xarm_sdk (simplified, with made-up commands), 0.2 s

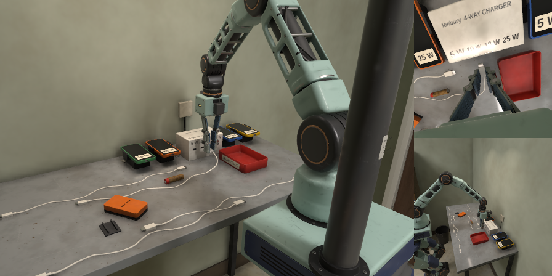R 555 -147 865, 0 0 -100, -9 -100 0, 15. Base. Camera -269 574 1316, 71 -61 -36, -64 -77 3
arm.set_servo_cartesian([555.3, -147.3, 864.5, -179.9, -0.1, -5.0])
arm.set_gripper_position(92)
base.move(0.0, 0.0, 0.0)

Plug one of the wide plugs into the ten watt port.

arm.set_servo_cartesian([557.3, -147.1, 860.5, -179.9, -0.2, -5.2])
arm.set_gripper_position(0)
base.move(0.0, 0.1, 0.0)
